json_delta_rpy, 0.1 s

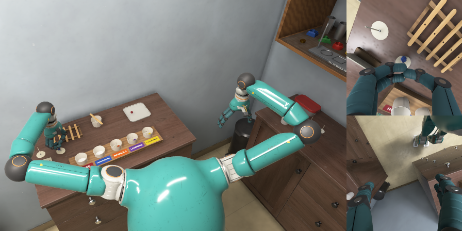R 283 -336 210, 0 0 -100, 0 100 0, 126, tips 0 -75 146, 12 74 147, -12 74 147. L 410 495 51, 0 0 -100, 77 -63 0, 0, tips 0 7 129, 12 -4 130, -12 -5 131. Base. Camera -545 149 1099, 71 -16 -69, -19 -98 4

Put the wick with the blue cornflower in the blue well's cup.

{"left": {"position": {"x": 0.1, "y": 2.1, "z": 2.1}, "rotation": {"roll": -3.3, "pitch": 0.6, "yaw": 0.0}}}
